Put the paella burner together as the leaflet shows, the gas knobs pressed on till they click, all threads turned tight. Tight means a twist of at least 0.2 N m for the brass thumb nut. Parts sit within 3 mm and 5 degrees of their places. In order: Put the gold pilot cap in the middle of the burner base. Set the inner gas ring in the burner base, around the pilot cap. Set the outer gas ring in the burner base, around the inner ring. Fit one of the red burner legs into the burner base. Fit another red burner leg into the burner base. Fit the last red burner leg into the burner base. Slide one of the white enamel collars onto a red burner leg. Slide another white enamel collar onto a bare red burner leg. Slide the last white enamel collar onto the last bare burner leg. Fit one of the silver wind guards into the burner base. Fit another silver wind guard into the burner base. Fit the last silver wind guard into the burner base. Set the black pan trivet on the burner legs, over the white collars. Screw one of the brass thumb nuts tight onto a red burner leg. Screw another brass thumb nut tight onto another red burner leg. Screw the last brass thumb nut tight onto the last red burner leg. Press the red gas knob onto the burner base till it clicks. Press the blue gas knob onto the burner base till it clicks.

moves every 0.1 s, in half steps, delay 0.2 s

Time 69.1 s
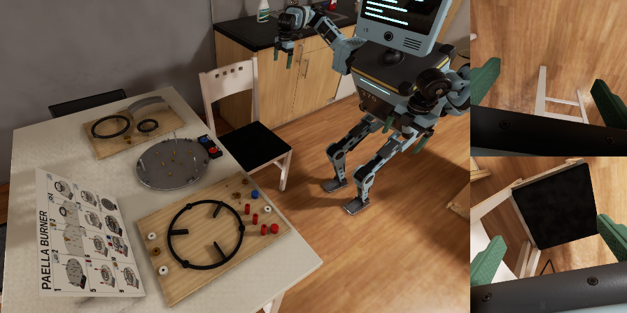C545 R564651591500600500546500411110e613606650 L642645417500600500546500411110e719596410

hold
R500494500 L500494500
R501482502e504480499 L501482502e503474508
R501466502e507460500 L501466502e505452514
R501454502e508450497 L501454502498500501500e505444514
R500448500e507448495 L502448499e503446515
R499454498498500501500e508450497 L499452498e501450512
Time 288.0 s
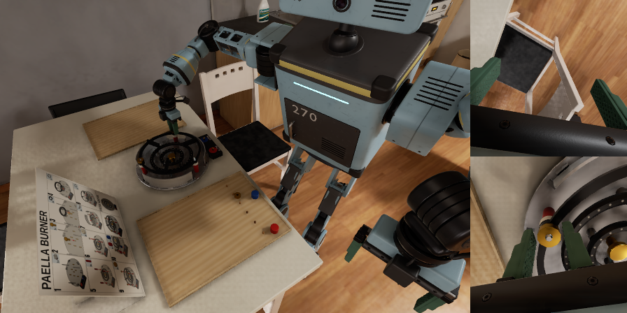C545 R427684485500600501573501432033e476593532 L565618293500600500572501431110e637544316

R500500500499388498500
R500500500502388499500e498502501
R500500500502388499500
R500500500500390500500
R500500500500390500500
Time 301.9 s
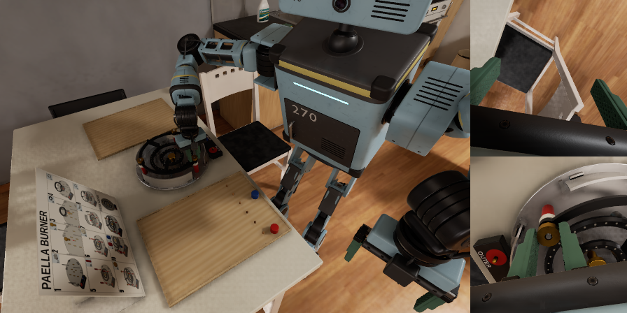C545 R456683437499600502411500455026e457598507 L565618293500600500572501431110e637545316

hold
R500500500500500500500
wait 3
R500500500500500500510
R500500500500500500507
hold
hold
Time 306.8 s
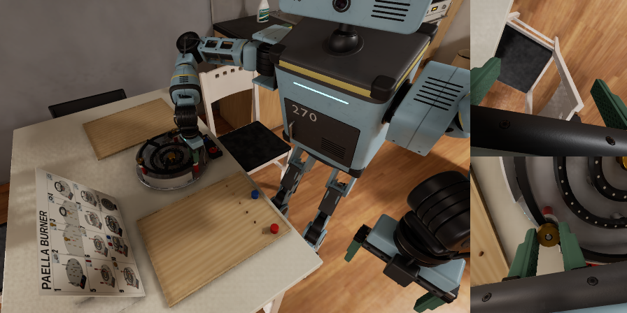C545 R456683437499600501449499586025e457596506 L565618293500600500572501431110e637545316

R502500499498616501500
R502500499498616501500e500498500
R502500499500616500500
R502500499500616500500
R502500499498618501500
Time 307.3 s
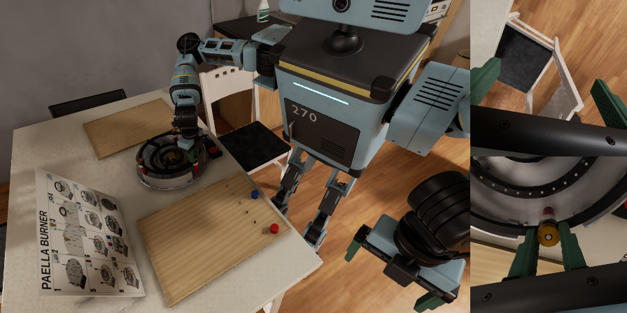C545 R456683437499600501554499584025e457597506 L565618293500600501572501431110e637545316

R502500499498618501500
R502500499498616501500e500500500
R502500499498616501500
R502500499498616501500
R502500499500614500500
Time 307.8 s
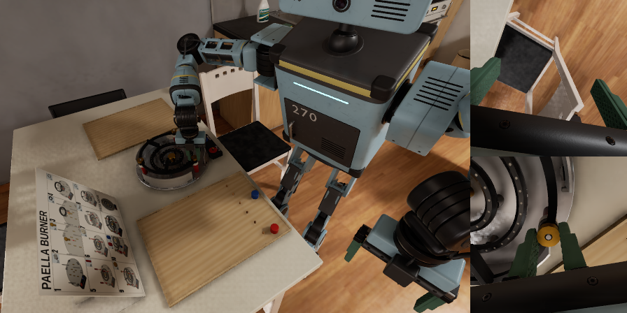C545 R456683437500600501599501489025e457598507 L565618293500600500572501431110e637545316

R502500499500614500500e499498498
R502500499498616501500
R502500499498616501500
R502500499500616500500
R502500499500616500500e498498501
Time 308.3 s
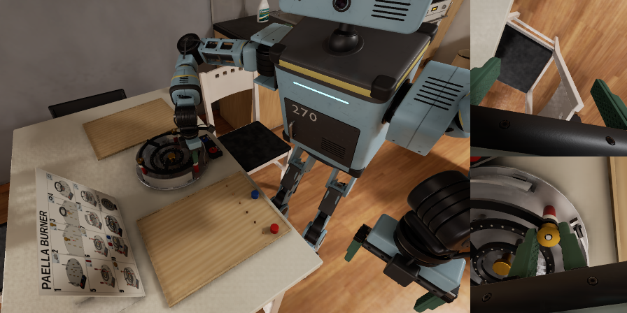C545 R456683437499600501534501406025e457598507 L565618293500600500572501431110e637545316

R502500499498616501500
R502500499498614501500
R502500499498614501500
R500500500498598501500
R500500500500552500500
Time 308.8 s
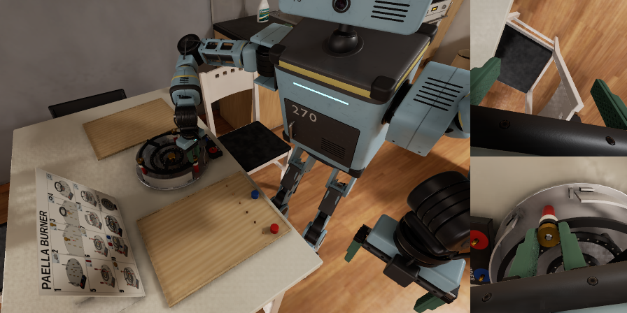C545 R456684437500600501431501427025e457599507 L565618293500600500572501431110e637545316

R500500500500516500500
hold
hold
R501500502500500500510
R501500502500500500509
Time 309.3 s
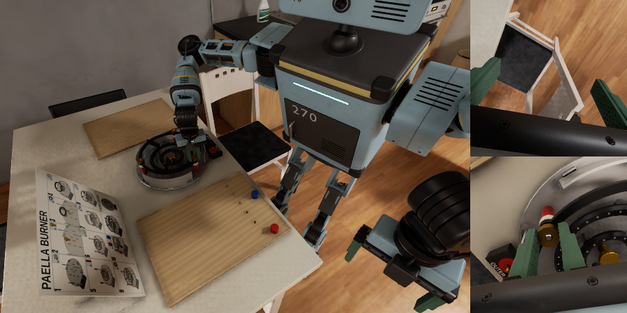C545 R456684437500600501406500465024e458600507 L565618293500600500572501431110e637545316

R500500500
hold
R499500498500480500500e498494497
R500500500500436500500
R500500500500400500500
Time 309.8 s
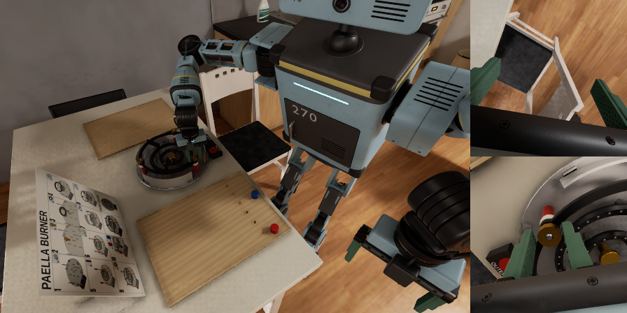C545 R457684437500600501406500465033e458600507 L565618293500600500572501431110e637545316

R500500500502386499500
R500500500502384499500e498494497
R500500500500384500500
R500500500500384500500
R500500500502386499500
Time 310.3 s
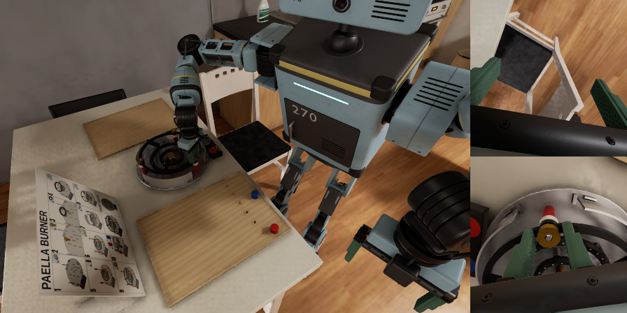C545 R457684437500600501467501405033e457598507 L565618293500600500572501431110e637545316

R500500500502386499500
R500500500502384499500e498494497
R500500500502384499500
R500500500500384500500
R500500500500386500500
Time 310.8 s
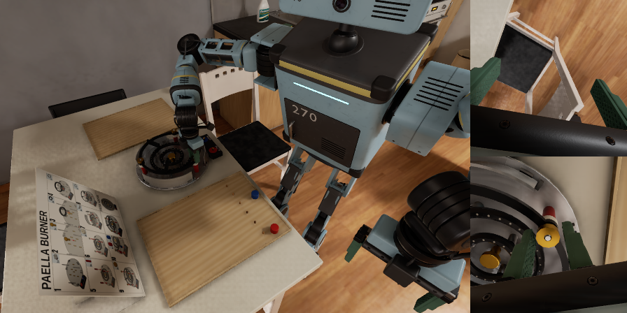C545 R457684437500600501570501428033e457598507 L565619293500600500572501431110e637545316

R500500500502386499500e498496497
R500500500502384499500
R499500498500384500500
R500500500500384500500
R500500500502384499500e498494497
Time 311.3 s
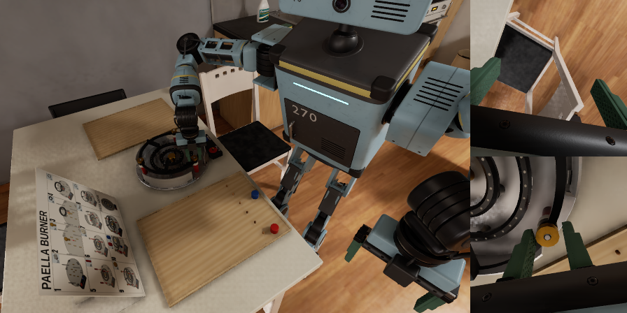C545 R457684437500600501595500531033e457597506 L565619293500600501572501431110e637545316

R498500501502386499500
R500500500500384500500
R501500502500384500500
R500500500502384499500e497490495
R500500500502386499500
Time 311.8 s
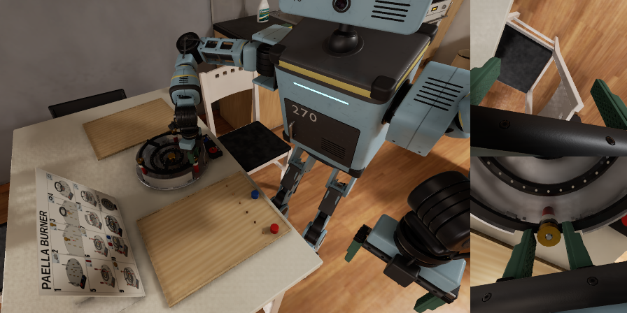C545 R457684437500600501515499599033e457597506 L565619293500600501572501431110e637545316

R499500498500384500500
R500500500500384500500
R498500501502386499500
R499500503502404499500
R500500500500448500500
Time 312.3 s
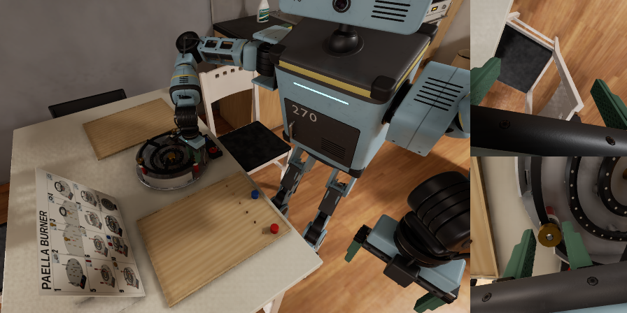C545 R457684437499600501418499557033e457596506 L565619293500600501572501431110e637545316

R500500500500486500467
hold
hold
R502500499500500500500
R502500499500518500500
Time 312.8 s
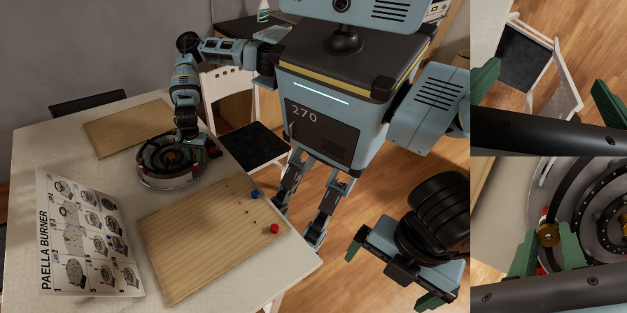C545 R456684437499600501401499516026e457596506 L565618293500600500572501431110e637545316

R502500499500564500500e498494497
R500500500500600500500
R502500499498614501500
R502500499498616501500
R502500499498614501500
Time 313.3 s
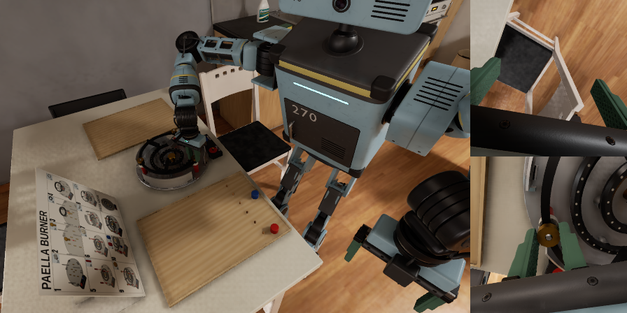C545 R456684437500600502417499556026e456596505 L565618293500600500572501431110e637545316

R502500499500616500500e499500498
R502500499500616500500
R502500499498616501500
R502500499498616501500
R502500499498614501500e500498500
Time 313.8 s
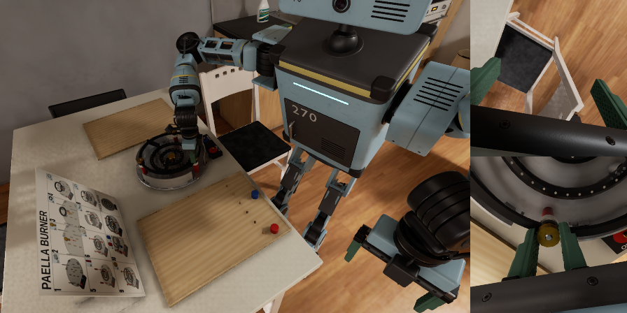C545 R456684437500600502514499599026e457597506 L565619293500600500572501431110e637545316

R502500499498614501500
R502500499500616500500
R502500499499616498500
R502500499498616501500
R500500500498616501500e500498500
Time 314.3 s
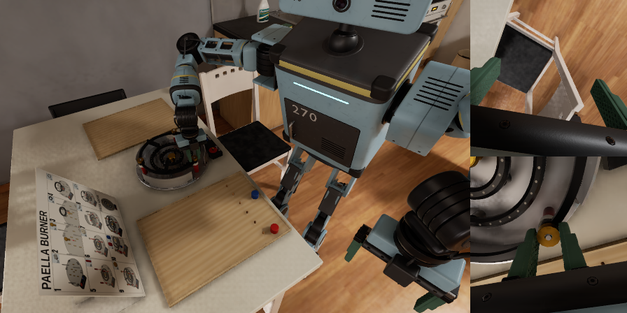C545 R456684437499600502595500532026e457597506 L565618293500600500572501431110e637545316

R501500502498614501500
R503500501498616501500
R503500501500616500500
R503500501500616500500
R503500501498616501500e500498500
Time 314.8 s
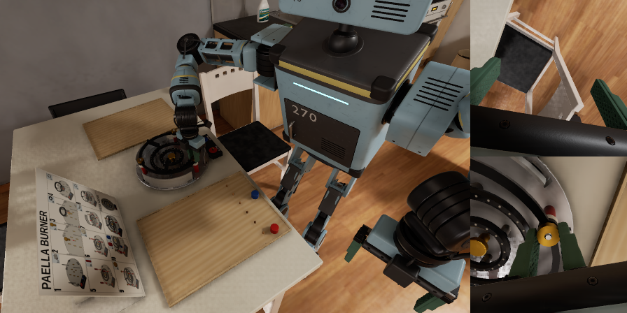C545 R456684437499600501571501430024e457598507 L565619293500600500572501431110e637545316

R503500501498616501500
R502500499500614500500
R503500498498616501500
R503500498498616501500
R503500498497614499500e500498500
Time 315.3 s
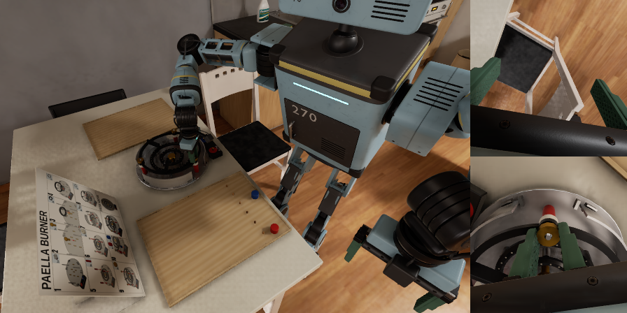C545 R456684437500600502469501405024e457599507 L565618293500600500572501431110e637545316

R503500498497598499500
R503500498498552501500
hold
hold
R500500500500500500500
